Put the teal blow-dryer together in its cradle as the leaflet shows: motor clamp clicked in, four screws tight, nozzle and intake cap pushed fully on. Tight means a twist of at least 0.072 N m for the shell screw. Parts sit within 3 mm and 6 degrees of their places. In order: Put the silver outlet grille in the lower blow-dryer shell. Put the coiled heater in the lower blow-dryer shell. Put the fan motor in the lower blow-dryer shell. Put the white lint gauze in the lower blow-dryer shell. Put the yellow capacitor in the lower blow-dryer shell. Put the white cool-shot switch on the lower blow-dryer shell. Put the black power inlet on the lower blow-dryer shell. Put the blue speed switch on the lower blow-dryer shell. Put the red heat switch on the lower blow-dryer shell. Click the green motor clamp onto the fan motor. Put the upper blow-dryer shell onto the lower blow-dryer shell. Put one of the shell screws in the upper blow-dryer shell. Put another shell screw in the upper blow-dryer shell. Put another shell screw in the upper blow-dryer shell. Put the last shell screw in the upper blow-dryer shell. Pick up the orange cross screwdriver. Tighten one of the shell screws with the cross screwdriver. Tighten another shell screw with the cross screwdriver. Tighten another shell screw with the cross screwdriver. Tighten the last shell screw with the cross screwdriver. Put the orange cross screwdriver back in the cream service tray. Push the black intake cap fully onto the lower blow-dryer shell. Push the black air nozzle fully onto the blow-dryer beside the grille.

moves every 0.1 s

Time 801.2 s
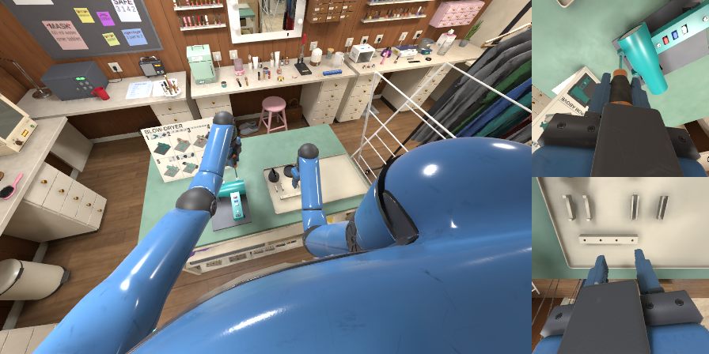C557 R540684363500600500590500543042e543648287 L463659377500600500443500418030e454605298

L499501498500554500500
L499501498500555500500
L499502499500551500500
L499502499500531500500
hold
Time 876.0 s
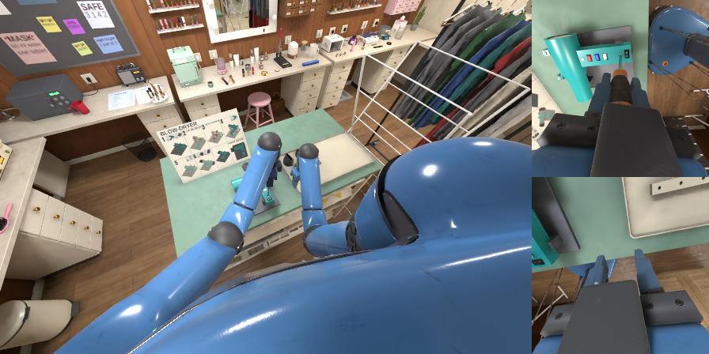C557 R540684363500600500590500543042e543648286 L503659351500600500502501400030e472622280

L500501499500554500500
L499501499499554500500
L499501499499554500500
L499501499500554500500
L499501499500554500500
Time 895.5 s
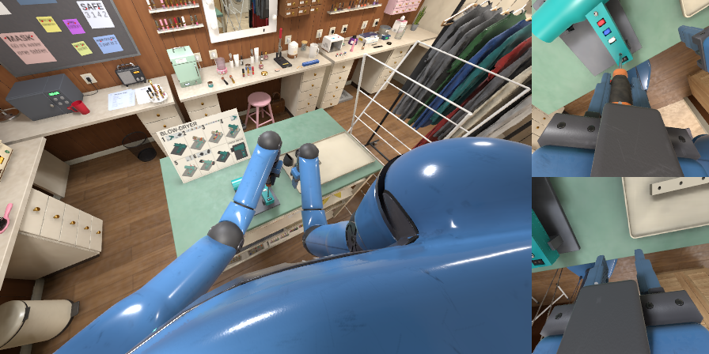C557 R540684363500600500590500543042e543648286 L503659351500600500598500479030e472621280

L500504500500465499500
L500504500500497500500
L500504499500530500500
L501504499500545500500
L501504499500548500500
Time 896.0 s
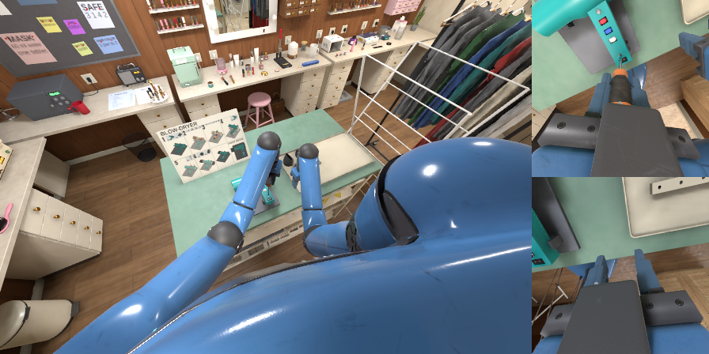C556 R540684363500600500590500543042e543648287 L503659352500600501595500469030e472622281

L501504499500548500500
L500504499500547500500
L500504499500547500500
L500504499500548500500
L500504499500548500500
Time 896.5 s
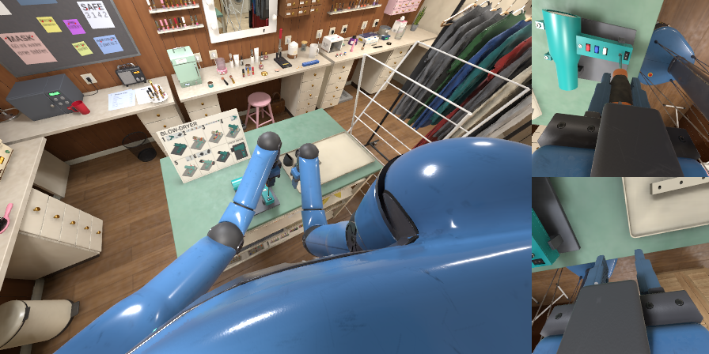C556 R540684363500600500590500543042e543648287 L503659351500600500527500404030e472622280

L500504499500545500500
L500504499500528500500
L500504500500510500500
hold
hold
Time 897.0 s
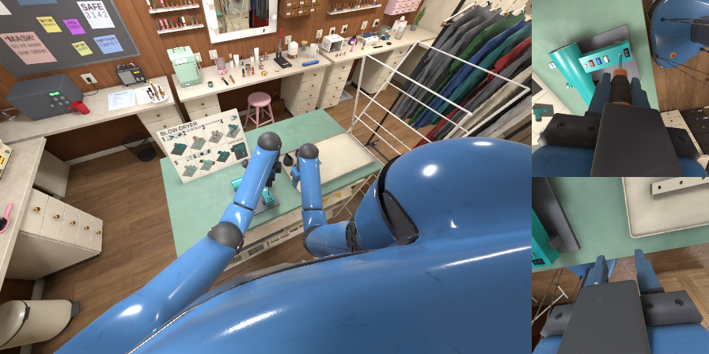C556 R540684363500600500590500543042e543648287 L503659351500600500494500400030e472622280

L500504499500523500500
L500503499500546500500
L500503499500553500500
L499503498500553500500
L499503498500552500500
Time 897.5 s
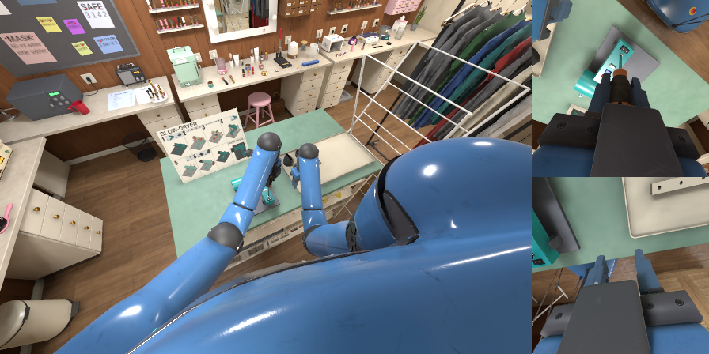C557 R540684363500600500590500543042e543648287 L503659351501600501429501430030e472622280

L499504499499549501500
L499504499499531501500
hold
L499504499500503500500
hold
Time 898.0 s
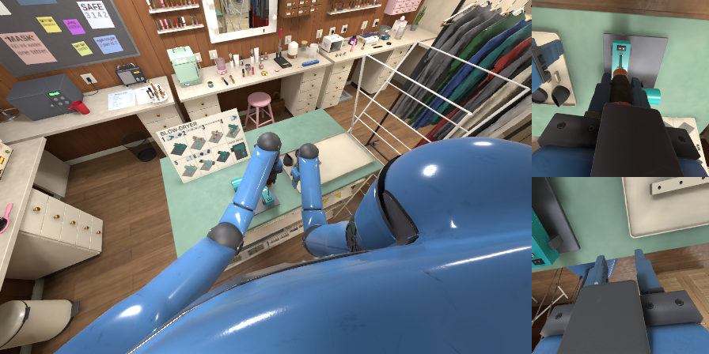C557 R540684363500600500590500543042e543648287 L503659351501600501405501469030e472622280

hold
L499503499499513501500
L499503499499526501500
L499503500500530500500
L499502499499528500500
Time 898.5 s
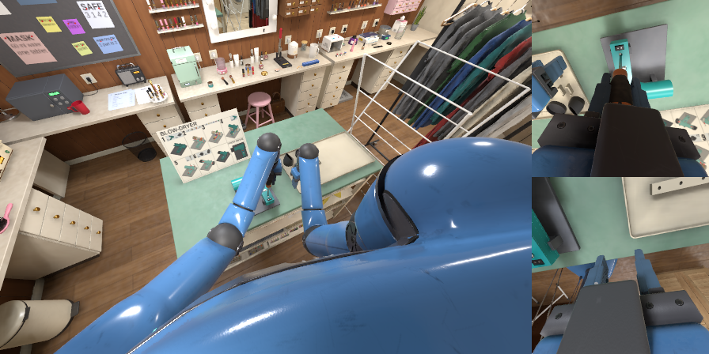C557 R540684363500600500590500543042e543648286 L503659350500600501400500499030e472622279

L500501499499518500500
hold
hold
L500498498499497500500
L500495498499490500500
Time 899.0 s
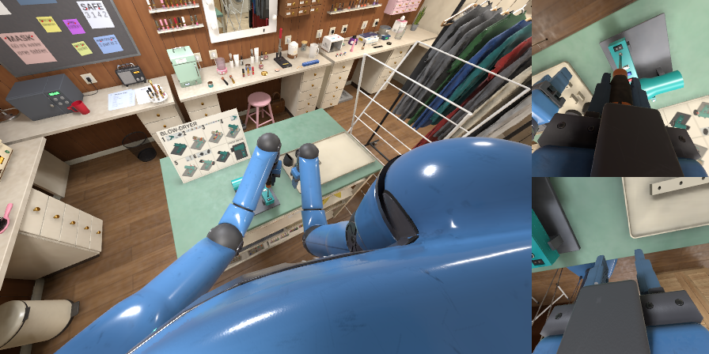C557 R540684363500600500590500543042e543648286 L503659350500600501401500513030e472623279

L500495499499472500500
L501497500500455500500
L501499500500447500500
L501499500500445500500
L501500501500445500500
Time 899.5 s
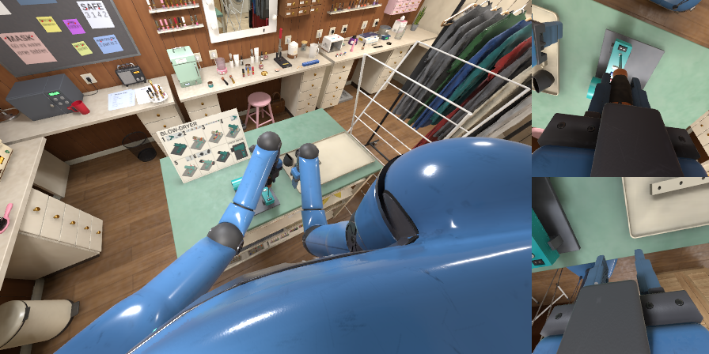C557 R540684363500600500590500543042e543648286 L503658350500600500423500436030e472622280

L501500501500446500500
L501499500500446500500
L500499500500445500500
L500499501500445500500
L500499501499445500500
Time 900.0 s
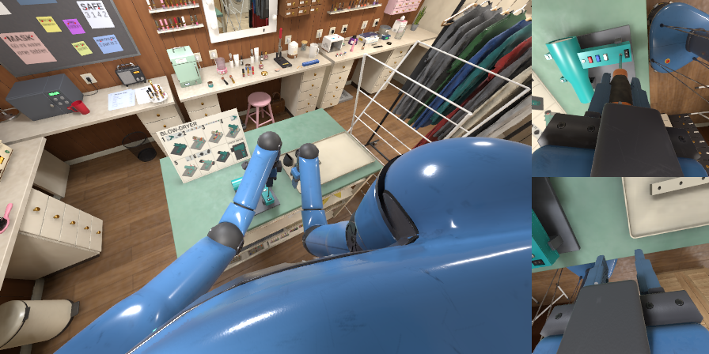C557 R540684363500600500590500543042e543648286 L503658351500600500517500401030e472622280

L500499501499445500500
L499500501500445500500
L499500500500445500500
L499500500500445500500
L499499500500446500500
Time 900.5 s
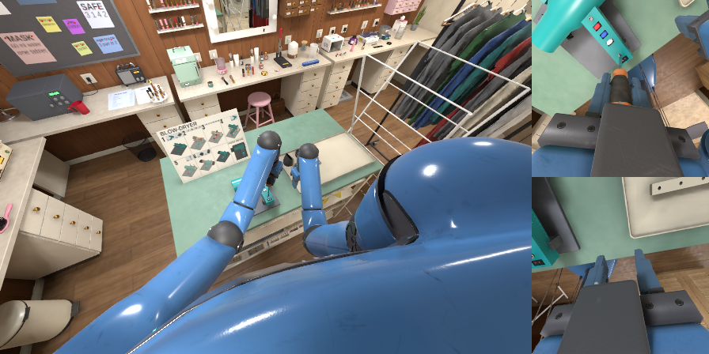C557 R540684363500600500590500543042e543648286 L503658351500600500594500467030e472621280

L499499500500446500500
L499500500500445500500
L499500499500445500500
L499500499500445500500
L499499499500445500500
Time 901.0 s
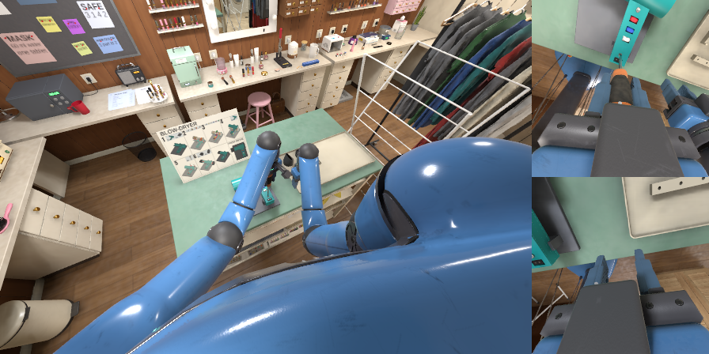C557 R540684363500600500590500543042e543648286 L502658351500600500575500566030e472622280

L499499499500445500500
L500500499500447500500
L500502499500452500500
L500504499500464500500
L500503500500499500500
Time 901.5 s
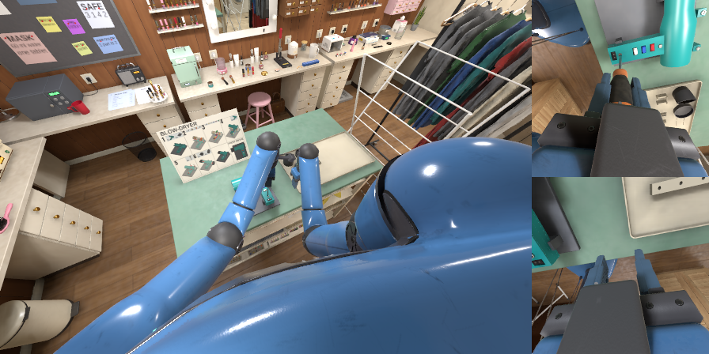C557 R540684363500600500590500543042e543648286 L502659351500600500494500600030e472622280

L500503500500533500500
L500503500500548500500
L500503501500551500500
L501503501500551500500
L501503501500551500500
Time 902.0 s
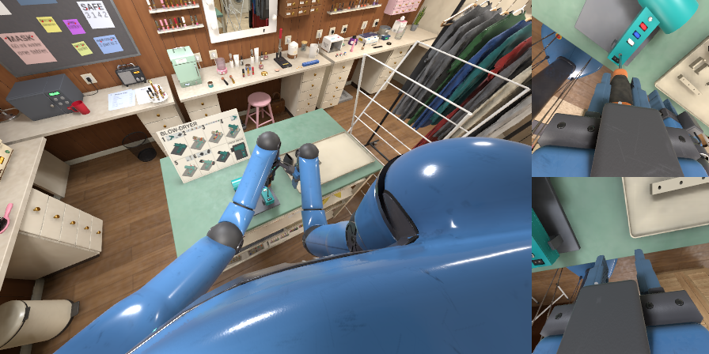C557 R540684363500600500590500543042e543648287 L502659351500600500568500573030e472622280

L501503500500552500500
L501504500500552500500
L501503500500551500500
L501503500500551500500
L501502501500551499500
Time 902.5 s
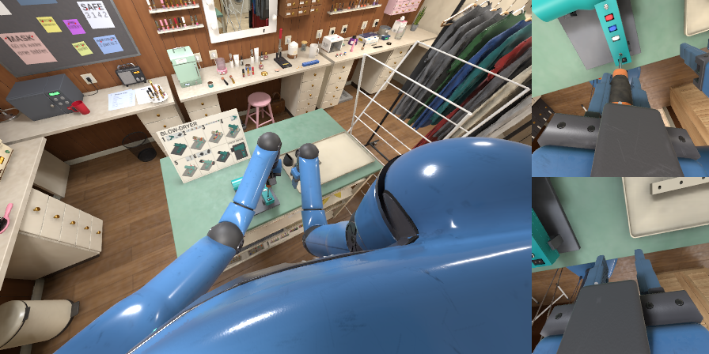C556 R540684363500600500590500543042e543648287 L503660351500600500599500484030e472622281

L501501501500550499500
L501501500501551499500
L502501499501552499500
L502501499501552500500
L502501500500548500500
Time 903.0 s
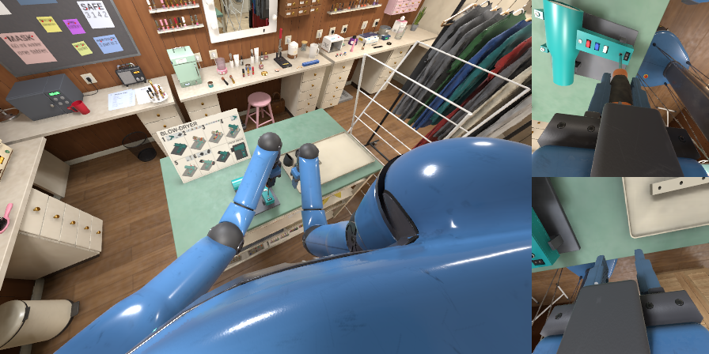C557 R540684363500600500590500543042e543648287 L503660351499600500544501410030e473622280

L501501500500531499500
hold
hold
hold
L501501500500518499500
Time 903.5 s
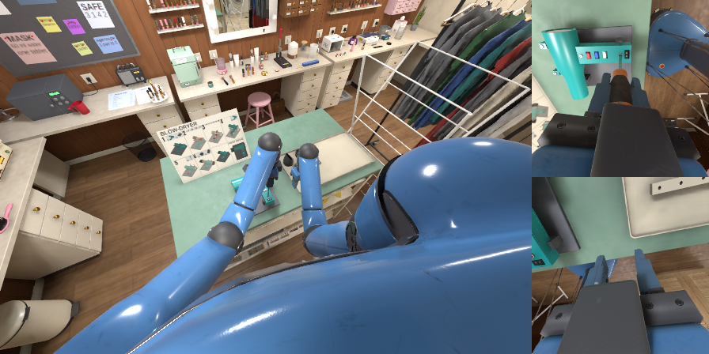C557 R540684363500600500590500543042e543648287 L503660351500600500520500402030e473622280

L501501500500531499500
L501501500500522500500
L500501500500509500500
hold
hold
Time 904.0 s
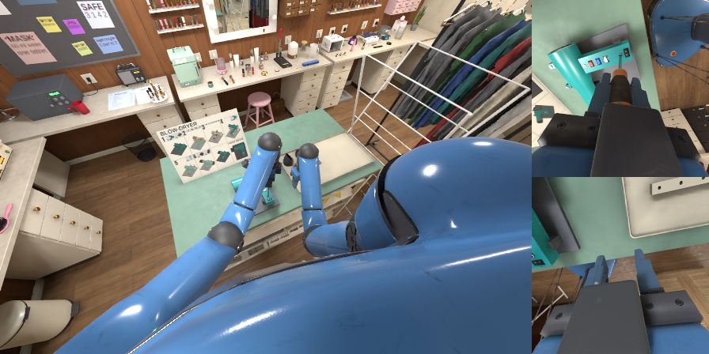C557 R540684363500600500590500543042e543648287 L503660351500600500492500400030e472622280

L501500500500500500500
L501499500500497500500
L500496500
L499492500501496498500
L491490498504483495500
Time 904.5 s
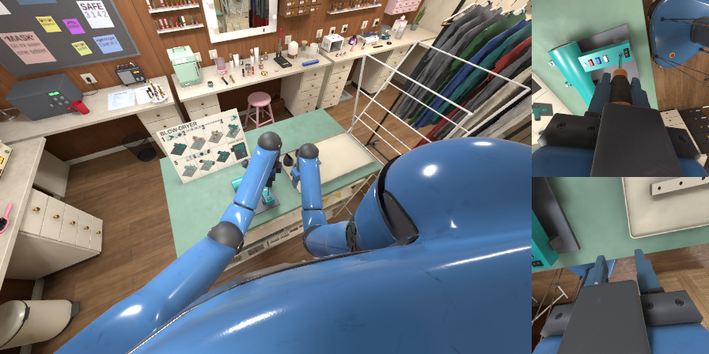C557 R540684363500600500590500543042e543648286 L503658350500600500497500400030e472622280

R497499499500499500503 L481491497506469491500
R484495499502492502500 L471494496506463487500
R469491499504483503500 L465496498506462484500
R454488498505475504500 L462498498505463481500
R444486497505470506500 L461500498504464479500
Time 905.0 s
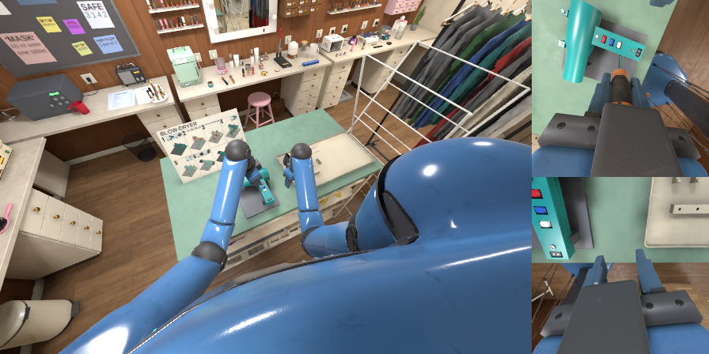C557 R528681363495600504578501563045e541648285 L487655349521596519560502420030e458635269

R441484497504468506500 L462502498502465477500
R440484497504467506500 L463503498501466475500
R440484496504466507500 L464504499499467473500
R440484496504466507500 L464506499497469472500
R440483496504467506500 L465508500495471470500
